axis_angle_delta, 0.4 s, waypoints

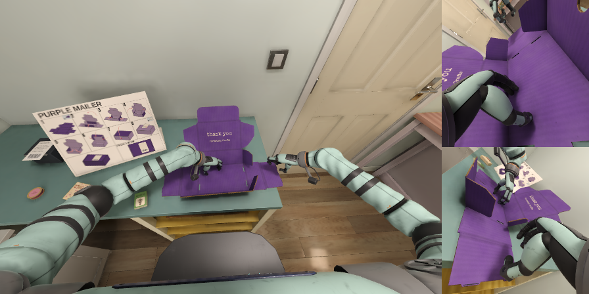R 422 -263 57, 13 24 -96, 50 83 27, 25, tips 13 13 90, 13 65 91, 5 37 63. L 443 15 14, 0 0 -100, -41 91 0, 49, tips 14 -9 104, 17 -71 105, 3 -71 105. Base. Head -3 49. Camera 85 -5 625, 64 -3 -77, -5 -100 0

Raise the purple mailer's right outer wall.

right position: 0.3 -2.5 -4.5; rotation: 0.81 -0.52 0.27 10.6; gripper: 2.5; thumb: 0.1 0.0 0.0; index: 0.0 0.1 0.0; middle: 0.1 0.0 0.0
left position: -0.1 0.1 -0.9; rotation: 0.10 -0.48 0.87 0.4; gripper: 5.5; thumb: -0.1 0.3 0.0; index: 0.0 -0.2 0.0; middle: 0.0 -0.2 0.0
base: 0.0 0.0 0.0
